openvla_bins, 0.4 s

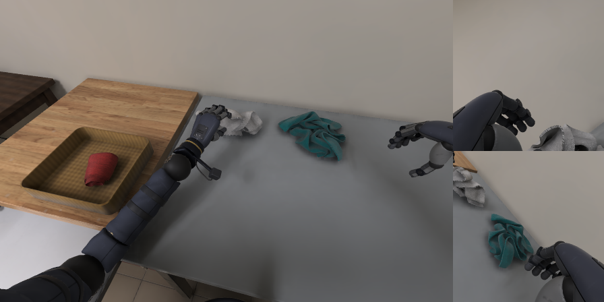R 413 15 484, -3 53 85, -17 -84 52, 59, tips 15 10 125, 21 84 126, 4 84 126, -12 85 122, -27 87 109. L -4 -91 682, 46 -25 85, -24 89 39, 33, tips 15 -23 124, 21 -71 125, 4 -71 125, -13 -72 121, -28 -74 110. Base. Head 5 48. Camera 1353, 0 -67 -74

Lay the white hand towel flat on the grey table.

128 128 128 128 128 128 158 128 128 128 128 128 128 128 128 128 128 128 128 128 128 128 143 111 145 128 128 128 87 128 128 128 128 128 128 128 129 129 128 129 128 128 128 128 128 128 128 128 128
